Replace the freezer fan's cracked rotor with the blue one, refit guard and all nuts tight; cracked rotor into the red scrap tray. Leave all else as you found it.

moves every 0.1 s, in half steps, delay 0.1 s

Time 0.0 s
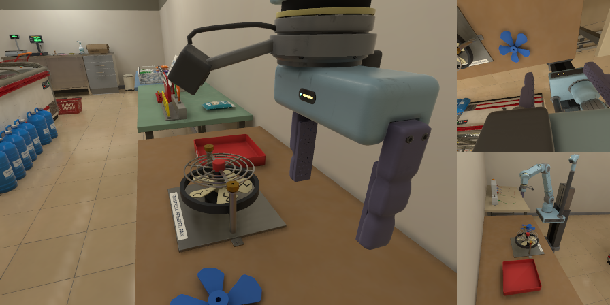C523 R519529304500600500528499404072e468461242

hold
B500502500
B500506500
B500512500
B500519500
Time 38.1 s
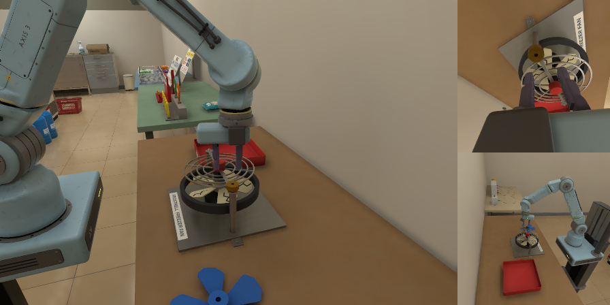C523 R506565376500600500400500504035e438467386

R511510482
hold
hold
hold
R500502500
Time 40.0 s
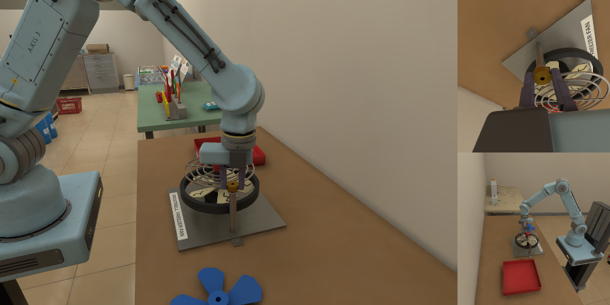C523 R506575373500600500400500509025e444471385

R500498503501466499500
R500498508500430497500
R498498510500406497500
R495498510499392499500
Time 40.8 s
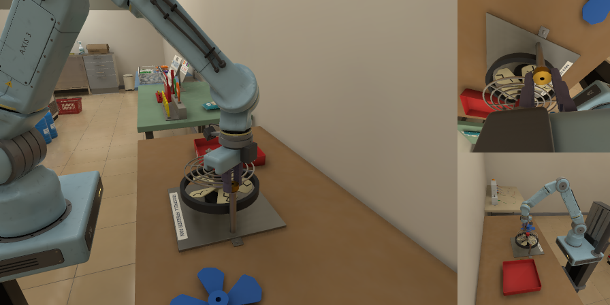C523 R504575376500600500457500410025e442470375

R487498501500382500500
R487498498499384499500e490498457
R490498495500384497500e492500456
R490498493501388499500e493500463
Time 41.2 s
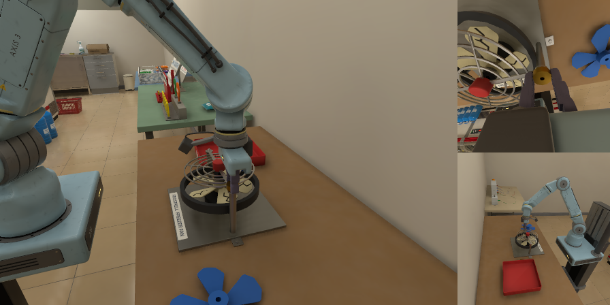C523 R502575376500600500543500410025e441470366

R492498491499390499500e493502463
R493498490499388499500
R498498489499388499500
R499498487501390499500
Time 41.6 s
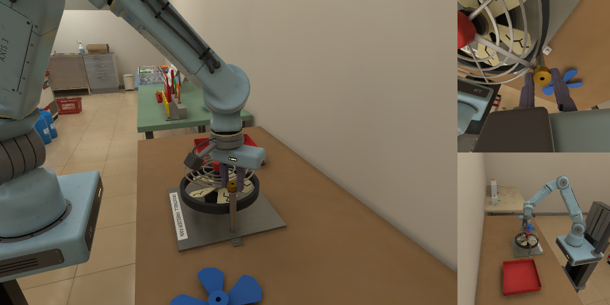C523 R500575375500600500593500463025e440470360

R502498487501390499500
R503498489500390497500
R505498490500398497500
R506498492501410499500
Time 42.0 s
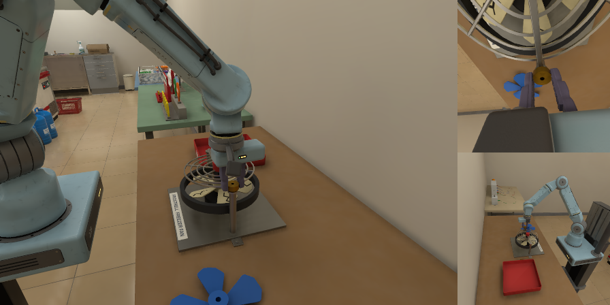C523 R500575372500600500590500544025e440473351

R506498495500436500510
R503498497501472499500
R500498500501494499500
hold
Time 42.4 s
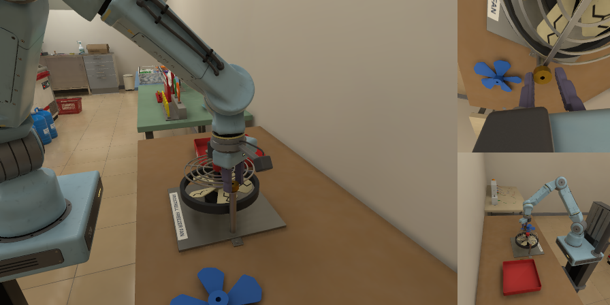C523 R501575371500600500560500580035e440475347

hold
hold
R493502501500534500500
R487502504500570500500
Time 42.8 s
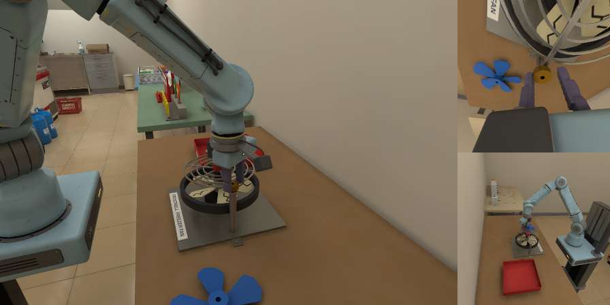C523 R501575371500600500563500578035e440475347

R488500508500592500500
R492500512501602501500
R495500515501606501500
R498500515500608500500
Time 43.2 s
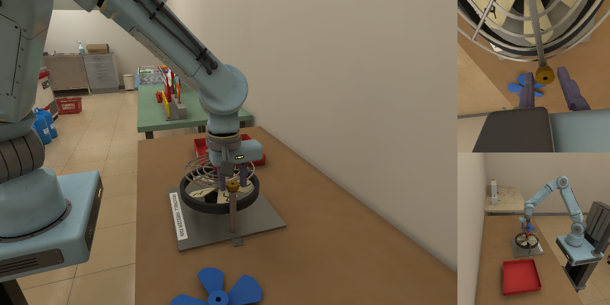C523 R499575373500600501598500518035e439471354

R504500516500608500500e503492535
R507500516500610500500e506496536
R509500513500612500500
R511498512500612500500
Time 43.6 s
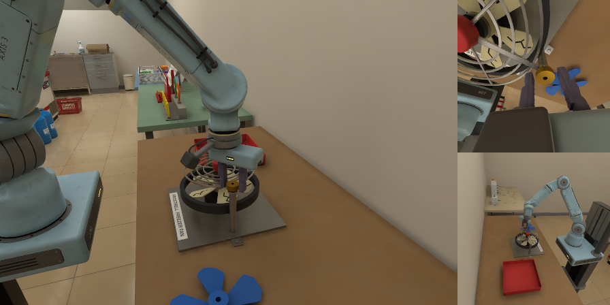C523 R500575376501600500580500440035e439470362

R514500509501612501500
R517500506501614501500
R517500503500616503500
R516500499500618503500
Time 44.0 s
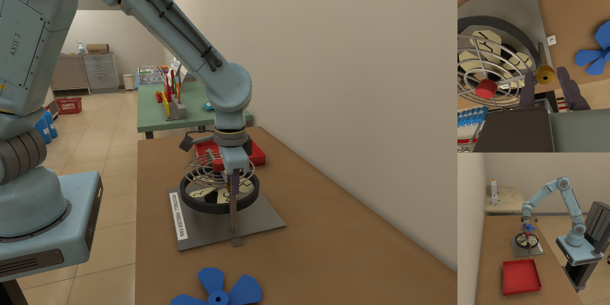C523 R503575378500600500505500400035e441469371

R517502495500618500500
R516500491500618500500
R513500488500616500500
R509500486500618500500e506506524
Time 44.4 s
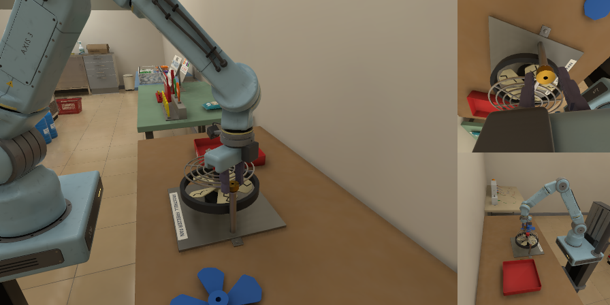C523 R506575376500600500426500433035e443470379

R508500485501618501500
R502500482501618501500
R498500483500618500500
R493500484500616500500
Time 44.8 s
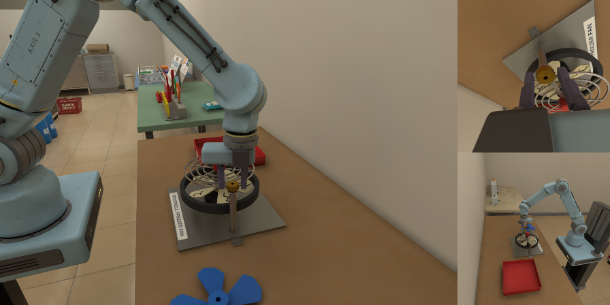C523 R507575373500600500401500517035e445472384

R492500486501616501500
R489502488501618501500
R486502491500612500500
R486500497500594500500
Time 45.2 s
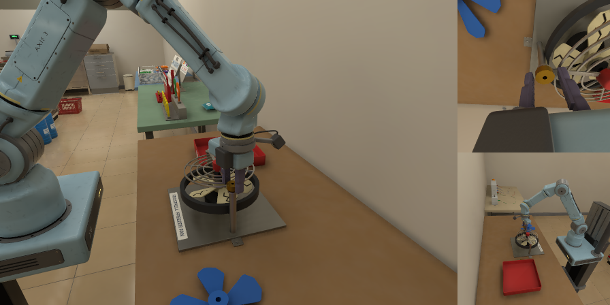C523 R505575370500600500451500587035e445473392

R489500502500568500481
R494500505500534500500
R498500504500506500500
R501500501500492500500
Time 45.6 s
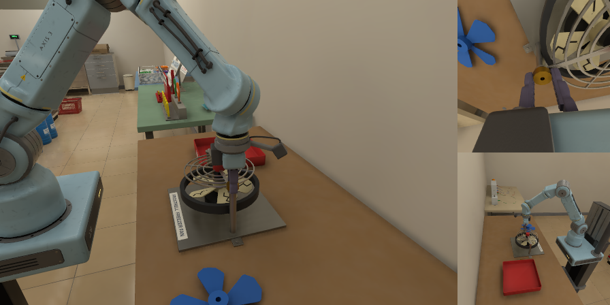C523 R503575370500600500490500599025e444474398

R503500503500478500500
R506500503500454500500
R507500504500426500500
R510500507500400500500e500492459
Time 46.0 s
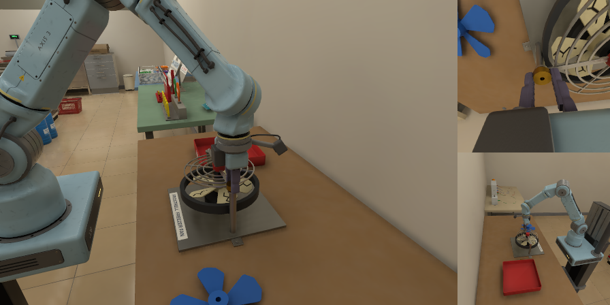C523 R504575371500600500457500590025e445473395

R508500509500386500500
R508500512499382499500
R505500512499382499500
R502500514499382499500
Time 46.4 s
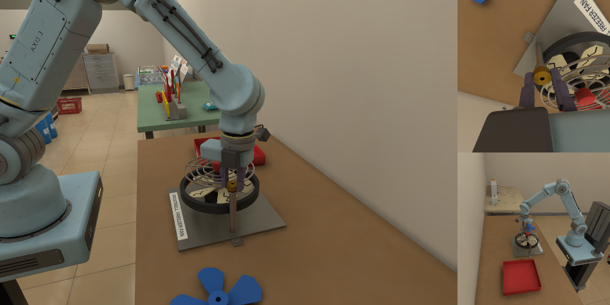C523 R506575373500600500403500526025e444471387

R500500514499380499500
R497498514501382499500
R494498511501384499500
R491498511500382497500
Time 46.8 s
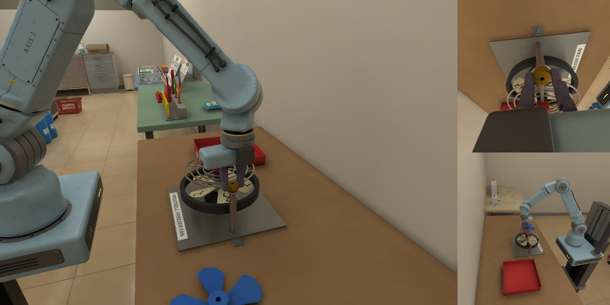C523 R505575375500600500420500441025e443471380

R490498510500380497500
R487498507501382499500e492496459
R487498504500382500500e492496456
R487498501500384500500e491498461
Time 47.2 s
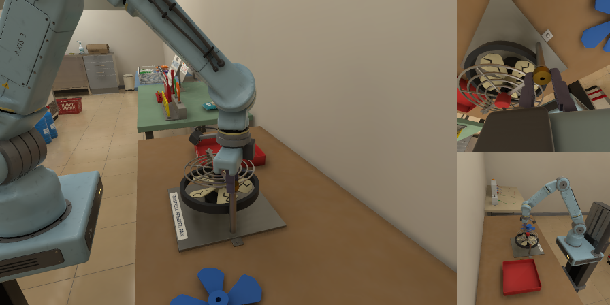C523 R503575377500600500485500401025e442470374

R487498498501384499500
R487498495501384499500
R490498493500386500500
R492498491499388499500
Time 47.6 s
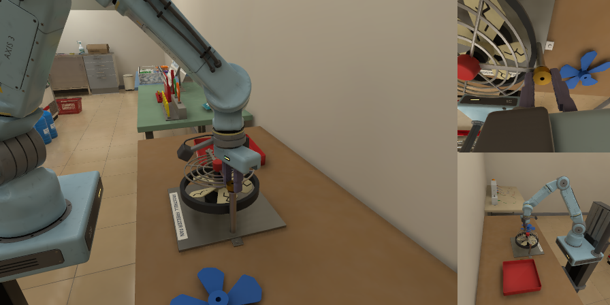C523 R501575376500600500567500426025e441470366

R493498490501388499500
R498498489501386499500
R499498487501388499500
R502498490500388497500
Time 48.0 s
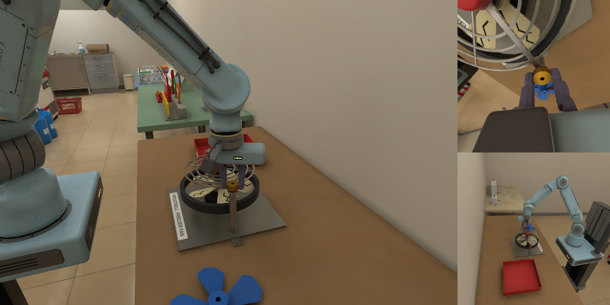C523 R500575374500600500600500501025e440471358

R503498489500392497500
R506498492501404499500
R504498493501418499510
R504498496501448499500e501510475
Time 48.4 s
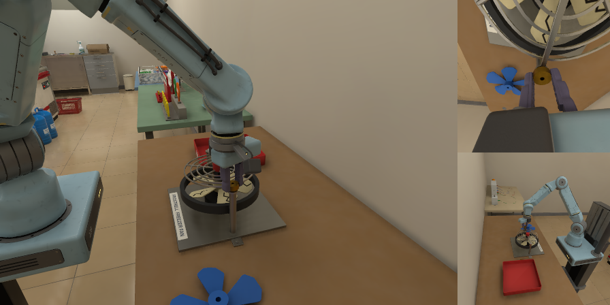C523 R501575371500600500572500570025e440474350

hold
R501500501500498500500
hold
hold
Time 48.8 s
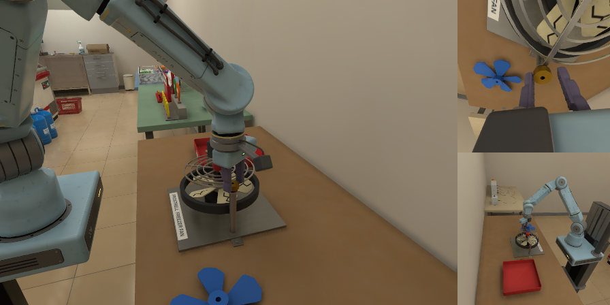C523 R501574371500600500560500580035e440475347

R493500501500538500500
R487502504500576500500
R488500508500598500500
R494500511501606499500
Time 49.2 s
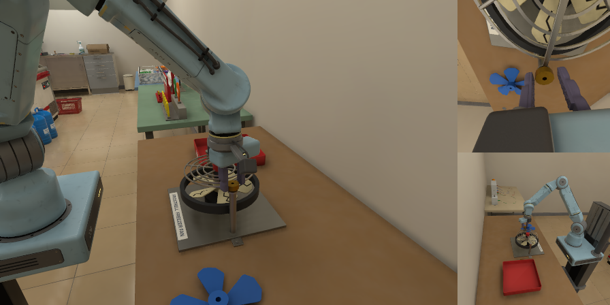C523 R499575372500600500585500553035e439473350

R495500515500606500500
R498500515501608501500
R504500516501608501500
R505500514500612500500
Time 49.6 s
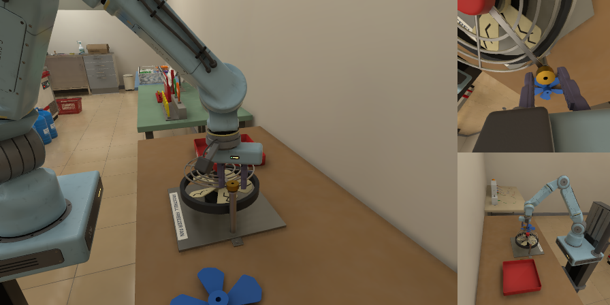C523 R499574375500600501594500465035e439470360

R509500516500612500500
R512500513500610500500e509500533
R515500508500614500500
R515500505501616501500
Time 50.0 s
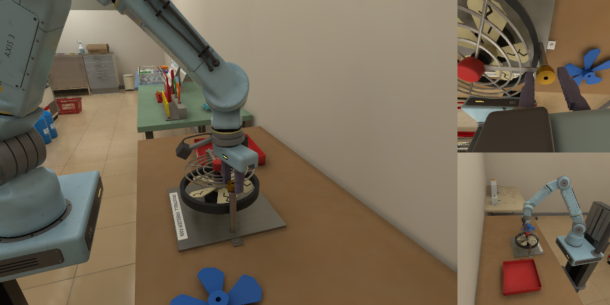C523 R501574378501600500535500406035e441469369

R517500503501618501500
R517500498500616503500
R517500495499616501500
R516502491500618500500
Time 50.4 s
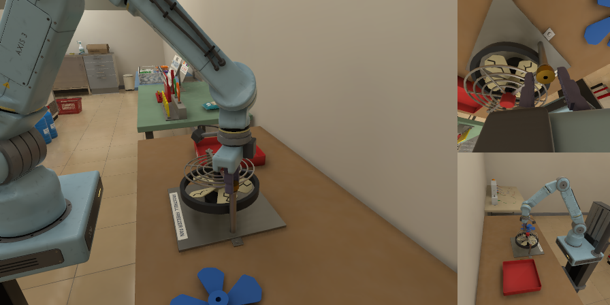C523 R505574378500600500459500409035e442470375

R513500488500618500500
R508500485501616501500
R505500485501616501500
R502500482500618500500e503504524
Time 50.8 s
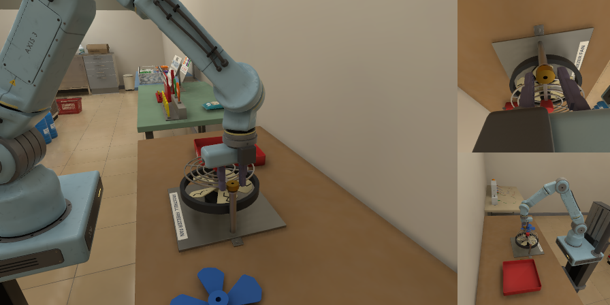C523 R507574375500600500403500475035e444471382

R498500483500618500500
R495502483500618500500
R492502486501618501500
R489500488501616501500
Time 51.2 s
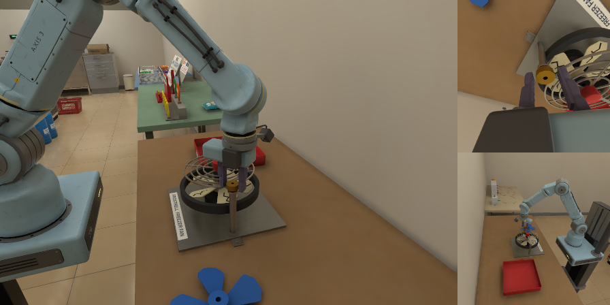C523 R506575371500600500420500560035e445472388

R486498491500610500500
R486500500500598500500
R487502504500572500481
R493500504500534500500
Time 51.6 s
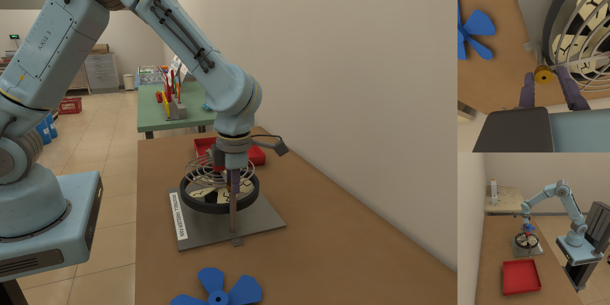C523 R504574370500600500485500599035e445473397

R498500504
R501500501500494500500
R503500503500476500500
R506500503500448500500
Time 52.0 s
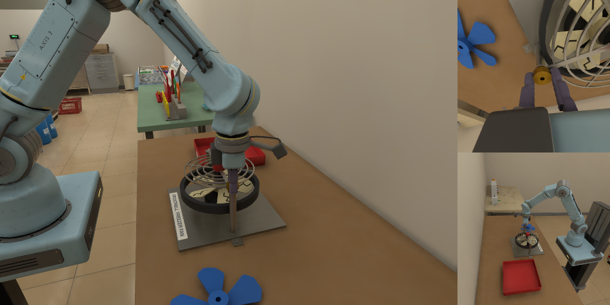C523 R503574370500600500490500600025e445473399

R508500503500420500500
R510500507500398500500e499492458
R510500510499384499500
R508500512499382499500
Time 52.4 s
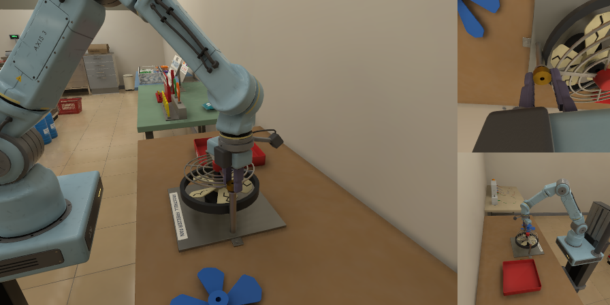C523 R505574371500600500425500566025e444472390

R505498512499382499500
R504498513499382499500
R500498514499382499500
R497498514500384497500
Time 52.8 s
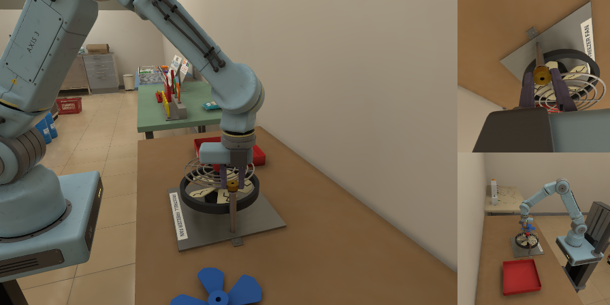C523 R506574374500600500401500483025e444471383

R495498513501380499500
R493498510501382499500
R491498508500384497500
R488498505500382497500
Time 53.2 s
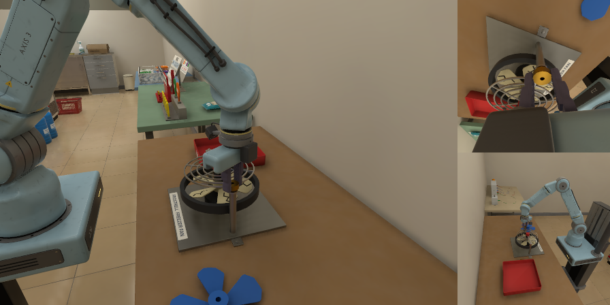C523 R505574376500600500443500418025e443470378

R487498504501384499500e492496459
R487498501500382500500e492498456
R487498498500384500500
R490498495501384499500
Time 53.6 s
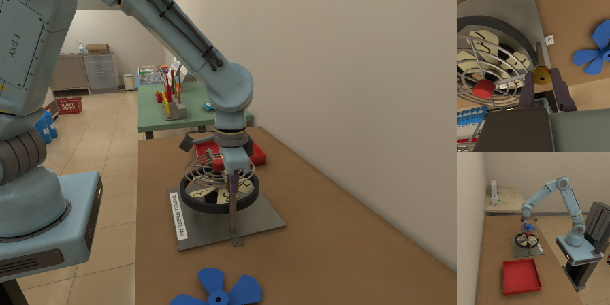C523 R502574376500600500539500408025e441470367

R490498493500388497500
R492498491500388497500
R495498491500388500500
R498498489500388500500
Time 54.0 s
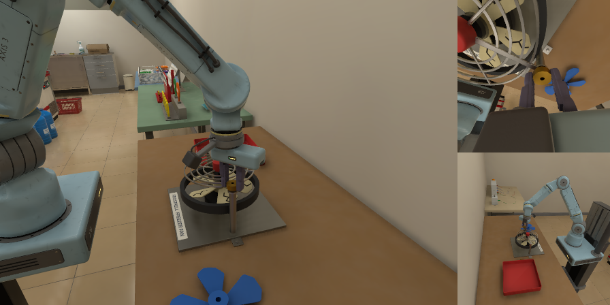C523 R500574375500600500595500468025e440470360

R500498489500388497500
R502498490500390497500
R505498490500392500500
R506498492501400499500
